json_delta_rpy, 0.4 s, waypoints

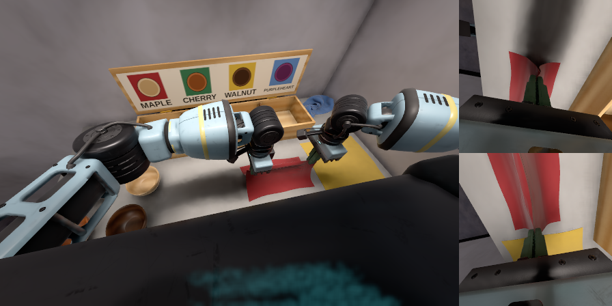R 371 -357 90, -1 0 -100, 100 0 -1, 2. L 374 -144 89, 0 -1 -100, 100 -1 0, 2. Base. Head -12 55. Camera 146 -14 551, 56 -11 -82, -20 -98 0

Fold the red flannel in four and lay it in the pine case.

{"right": {"position": {"x": 16.0, "y": 34.0, "z": 45.8}, "rotation": {"roll": 0.0, "pitch": 0.1, "yaw": 0.0}, "grip": 0.00}, "left": {"position": {"x": 13.9, "y": 34.2, "z": 46.1}, "rotation": {"roll": 0.1, "pitch": 0.1, "yaw": 0.1}}}
